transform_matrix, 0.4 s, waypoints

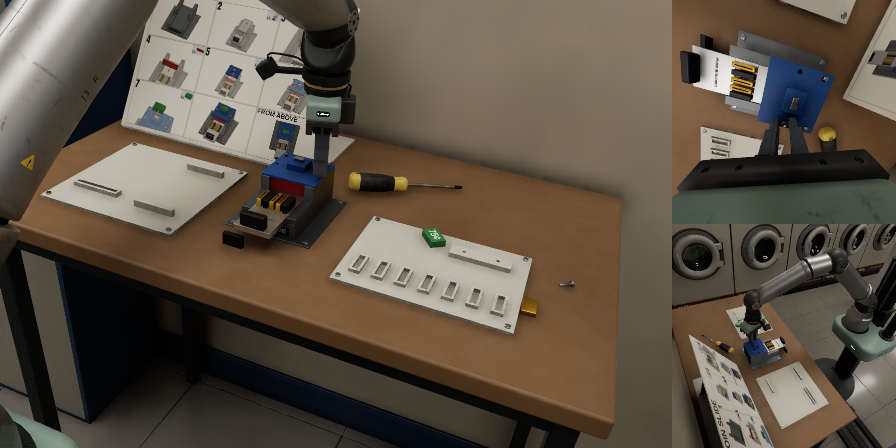R 660 -81 83, 0 0 -100, 94 35 0, 14. Camera -150 -404 513, 80 29 -52, 38 -92 7
matrix: -0.354 0.935 0.003 0.660 0.935 0.354 -0.002 -0.081 -0.003 0.002 -1.000 0.083; gripper: 0.014

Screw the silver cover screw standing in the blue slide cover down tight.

matrix: -0.967 0.256 0.003 0.659 0.256 0.967 -0.003 -0.081 -0.003 -0.002 -1.000 0.083
